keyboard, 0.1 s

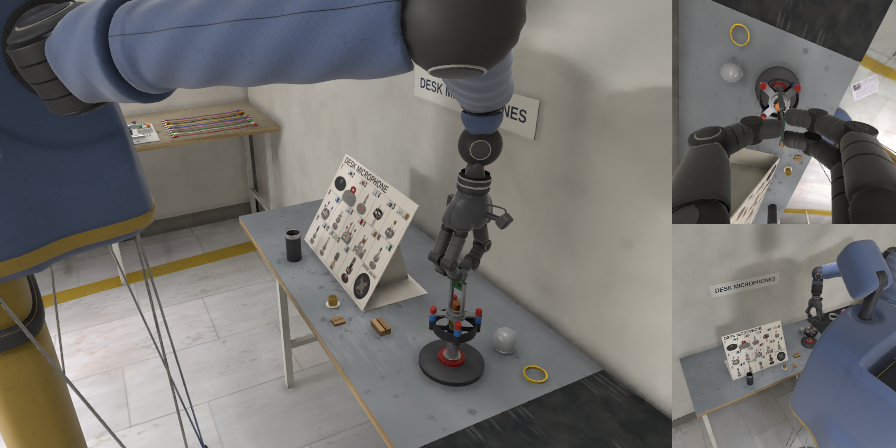R 229 565 888, -7 100 -4, -77 -8 -63, 0, tips 0 -12 158, 15 9 159, -15 8 160. Base. Camera 797, -1 45 89, 100 3 0

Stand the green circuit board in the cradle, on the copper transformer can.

> f4
